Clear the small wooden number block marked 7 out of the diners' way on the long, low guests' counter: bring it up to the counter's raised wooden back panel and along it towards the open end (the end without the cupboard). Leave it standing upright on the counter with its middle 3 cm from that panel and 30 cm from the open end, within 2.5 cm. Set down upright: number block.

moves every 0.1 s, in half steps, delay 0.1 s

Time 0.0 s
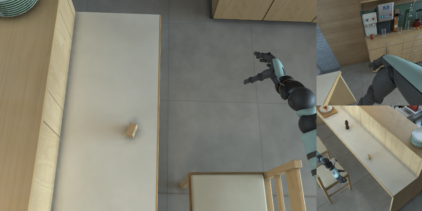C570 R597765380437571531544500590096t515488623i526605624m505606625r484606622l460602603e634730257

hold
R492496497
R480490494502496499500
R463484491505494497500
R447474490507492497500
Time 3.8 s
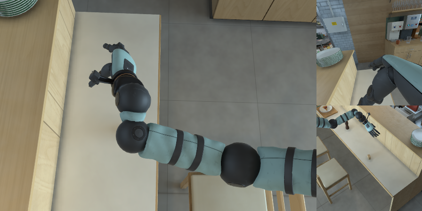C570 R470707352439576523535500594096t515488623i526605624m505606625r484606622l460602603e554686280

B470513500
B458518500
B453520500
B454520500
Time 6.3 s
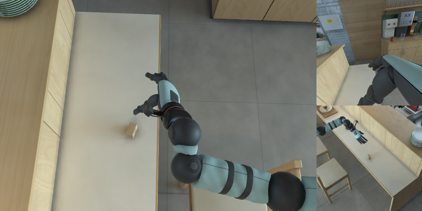C570 R500725338439576523535500594096t515488623i526605624m505606625r484606622l460602603e585702266

R500542500e500542500
R500540500e500542500
R500538500e500542500
R500540500e500542500
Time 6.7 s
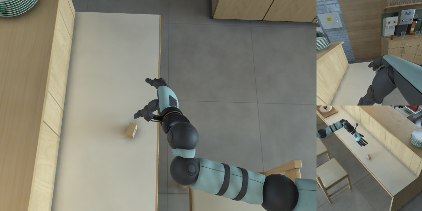C570 R500735338439576523535500594096t515488623i526605624m505606625r484606622l460602603e585712266

R500542500e500542500
R500544500e500542500
R500544500e502542499
R500538500e500538500
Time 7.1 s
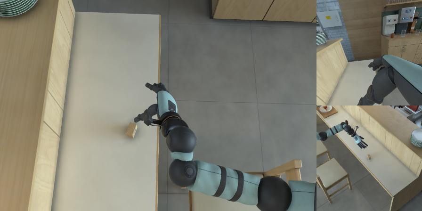C570 R500744338439576523535500594096t515488623i526605624m505606625r484606622l460602603e585721266

R500538500e500540500
R500540500e500542500
R502544499e500542500
R500540500e500540500
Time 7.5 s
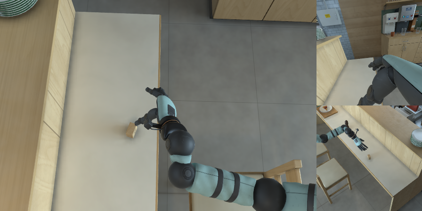C570 R500753338439576523535500594096t515488623i526605624m505606625r484606622l460602603e585730266

R500538500e500540500
R500538500e500540500
R500542500e500540500
R500540500e500540500
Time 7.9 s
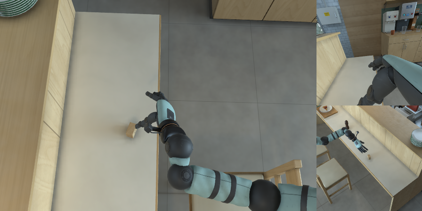C570 R500762338439576523535500594096t515488623i526605624m505606625r484606622l460602603e585740266

R500538500e500540500
R500540500e500540500
R500540500e500540500
R500542500e500540500
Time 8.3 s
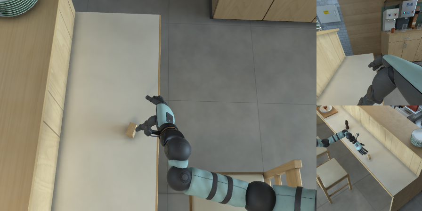C570 R500771338439576523535500594096t515488623i526605624m505606625r484606622l460602603e585748266

R500538500e500538500
R500536500e500536500
R500536500e500536500
R500536500e500536500
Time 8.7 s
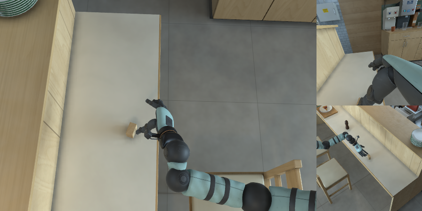C570 R500780338439576523535500594096t515488623i526605624m505606625r484606622l460602603e585757266

R500536500e500536500
R500536500e500538500
R500538500e500540500
R500540500e500540500
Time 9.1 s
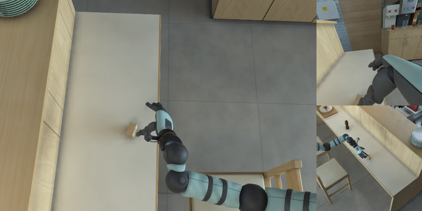C570 R500788338439576523535500594096t515488623i526605624m505606625r484606622l460602603e585765266

R500540500e500540500
R500542500e500540500
R500538500e500538500
R500536500e500538500
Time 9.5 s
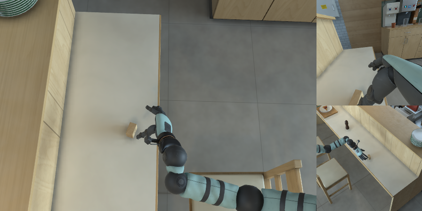C570 R500797338439576523535500594096t515488623i526605624m505606625r484606622l460602603e585774266

R500534500e498538501
R500530500e496536500
R500522500e497526499
R500516500e500516500
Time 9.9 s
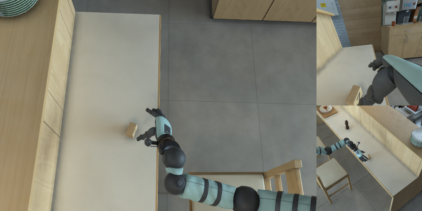C570 R500804338439576523535500594096t515488623i526605624m505606625r484606622l460602603e584783266

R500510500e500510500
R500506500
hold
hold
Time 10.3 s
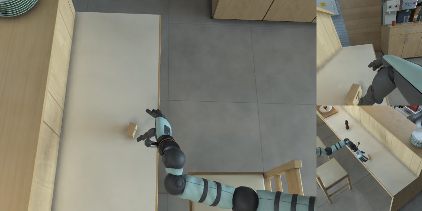C570 R500806338439576523535500594096t515488623i526605624m505606625r484606622l460602603e584785266

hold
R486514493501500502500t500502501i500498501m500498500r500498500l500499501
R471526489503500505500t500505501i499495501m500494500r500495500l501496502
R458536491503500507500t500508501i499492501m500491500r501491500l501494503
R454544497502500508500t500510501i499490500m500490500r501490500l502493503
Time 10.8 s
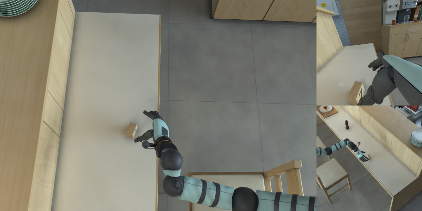C570 R497809337438574523535500594096t515490624i526603625m505604625r484604622l461600604e584785266

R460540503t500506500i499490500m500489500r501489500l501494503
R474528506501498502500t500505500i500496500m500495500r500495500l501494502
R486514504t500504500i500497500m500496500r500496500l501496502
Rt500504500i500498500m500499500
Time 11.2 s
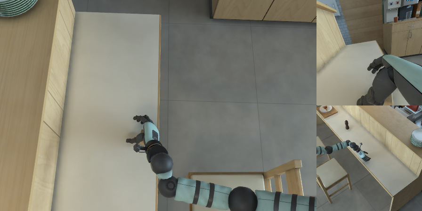C570 R488817337435572524534500594077t515499624i525591626m505592625r485592622l462593608e582781266

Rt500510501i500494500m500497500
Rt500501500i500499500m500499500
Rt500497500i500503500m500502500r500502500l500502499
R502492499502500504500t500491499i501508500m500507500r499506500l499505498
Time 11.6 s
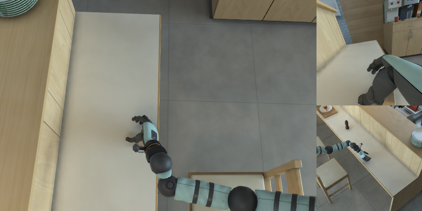C570 R488817337435572524534500594067t515507625i524588626m505590625r485590622l463590609e582781266

R505478497502500508500t500492500i501508500m500507500r499507500l499506498
R509462491504500514500
R512448488505498515500
R519434480503498516500
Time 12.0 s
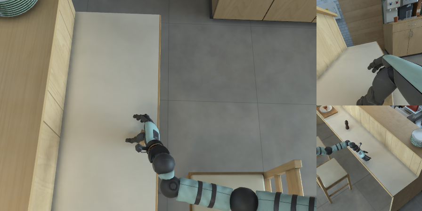C570 R489812336430567525534500594085t515497625i525597626m505597625r485597622l462595607e584785265

R524430476501496513500
R519458474498494496500
R511492477496494482500
R503512488494498478500
